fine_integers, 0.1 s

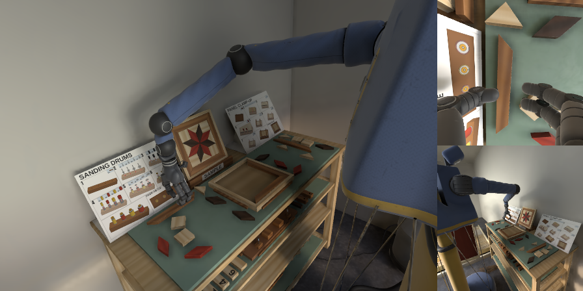R 798 117 71, -1 0 -100, -97 25 1, 39, tips 0 -31 158, 15 30 160, -15 30 160. Camera 132 752 773, 49 -74 -46, -86 -51 -10
79780,11716,7137,19241,-24762,-34,3855,0,-3106,15850,1517,2975,16025,-1517,3025,15994

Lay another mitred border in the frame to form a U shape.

81386,13018,6493,19324,-24855,70,3872,0,-3123,15851,1517,2985,16016,-1517,3035,15985
